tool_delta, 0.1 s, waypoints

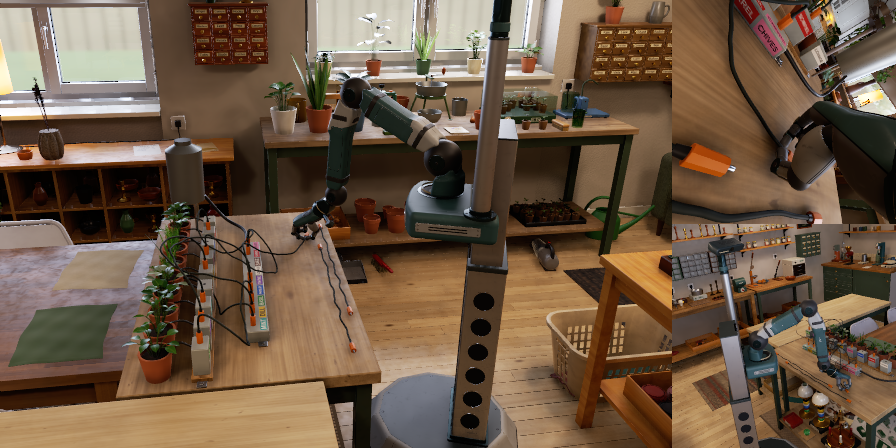R -108 910 1996, 0 96 29, -99 -4 15, 0, tips 18 36 106, 19 51 108, 7 45 63. Base. Camera 909, 0 39 92, 100 -1 0

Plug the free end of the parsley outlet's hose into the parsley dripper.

R500500500500500500500t501508496i502493495m500500499 B500500500
